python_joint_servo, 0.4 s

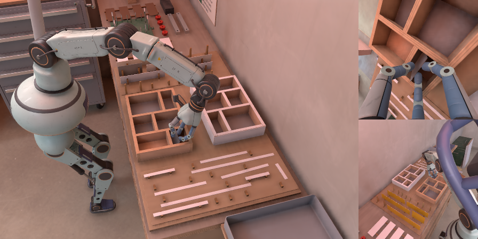R joints 37 59 48 -11 88 -35, 415 -407 74, -45 1 -89, 89 0 -45, 18, tips 0 -17 147, 14 9 147, -14 8 146. Torso joints 274. Base. Camera 206 -1271 1079, 17 68 -72, 97 -25 0
arm.servo_j([0.644, 1.025, 0.845, -0.186, 1.540, -0.614])
arm.gripper.move(0.018)
arm.move_thumb(0.000, -0.017, 0.147)
arm.move_index(0.014, 0.009, 0.147)
arm.move_middle(-0.014, 0.008, 0.146)
torso.move(0.274)
base.move(0.000, 0.000, 0.000)

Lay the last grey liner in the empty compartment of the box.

arm.servo_j([0.639, 0.978, 0.859, -0.183, 1.559, -0.622])
arm.move_middle(-0.015, 0.008, 0.146)
